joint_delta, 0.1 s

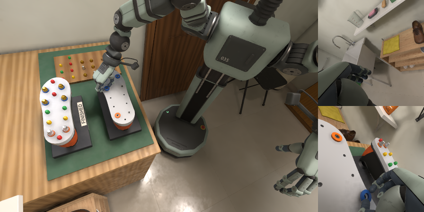R joints 132 1 -58 122 -48 15 -10, 426 -442 181, 0 0 -100, 94 -34 0, 8, tips 14 24 91, 15 52 92, 6 37 55, -8 35 48. L joints 150 21 49 97 56 -18 -17, 545 136 380, 0 0 -100, -100 0 0, 81, tips 13 10 103, 18 -89 104, 3 -89 105, -11 -90 102. Torso joints 810. Base. Camera 750 -158 737, -53 -8 -84, -38 91 15

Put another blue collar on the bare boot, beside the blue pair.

R499503500499497499493492t500503499i501496498m500500500r500501500 B500500500
